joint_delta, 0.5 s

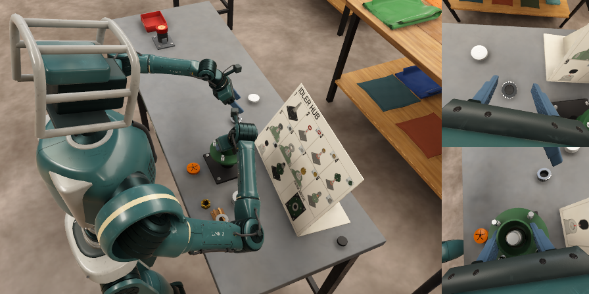R joints 49 10 -58 91 -121 78 -22, 451 96 108, 5 54 -84, 100 -10 0, 59. L joints 59 52 -67 90 -117 53 15, 598 260 103, 52 -23 -82, -39 -92 1, 68. Torso joints 470. Base. Camera -2 -623 1108, 33 55 -77, 87 -49 1

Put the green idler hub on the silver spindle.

R503498500494503502498511 L500499500499500499499500 B500500500
